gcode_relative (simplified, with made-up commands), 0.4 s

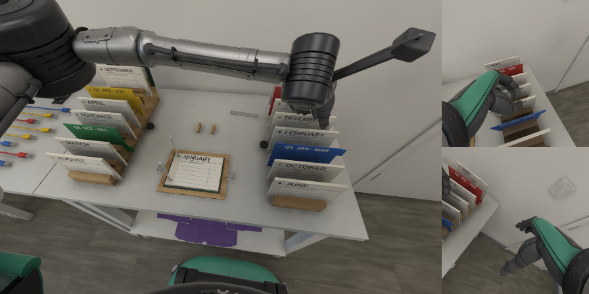R 405 -404 258, 1 1 -100, 100 0 1, 96, tips 15 -12 123, 21 106 124, 4 106 125, -13 107 122, -28 104 102. L 454 -162 183, 2 -48 -88, -100 -4 0, 17, tips 15 -31 125, 24 -63 125, 7 -63 125, -10 -40 66, -21 -39 59. Base. Head 8 45. Camera 143 11 465, 59 10 -80, 14 -99 -2

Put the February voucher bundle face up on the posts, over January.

T2 G91 G1 X-1.0 Y-27.5 Z-16.4 A0.7 B-7.7 C1.4 S17.2
